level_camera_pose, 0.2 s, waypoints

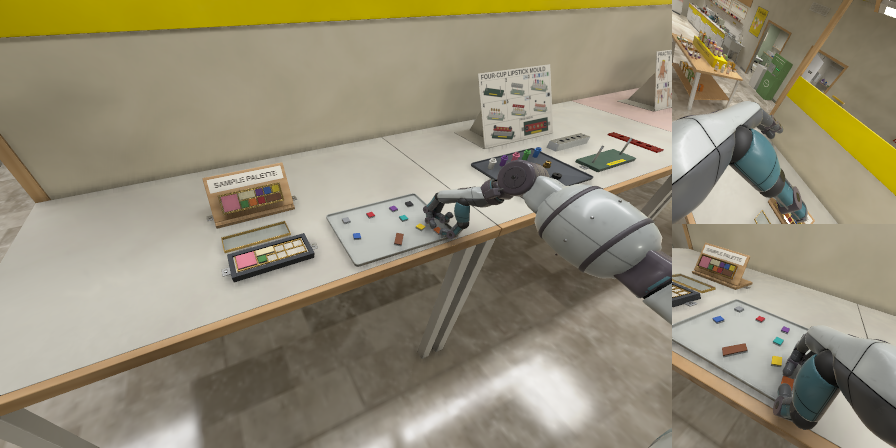R 289 556 628, -28 94 -17, -52 0 86, 6, tips 24 38 133, 27 73 135, 9 54 90. L -281 -16 327, 15 44 89, 99 0 -16, 119, tips 21 14 152, 30 -130 154, 6 -130 154. Head -23 40. Camera 564, 0 65 76, 100 0 0
R572639407472594483448500586006t500500500i500500500m500500500 L430496332515544589599500484119t500500500i500500500m500500500 E500500

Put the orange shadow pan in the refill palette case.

R571635407472594483448500586000t501507498i501494498m500500496
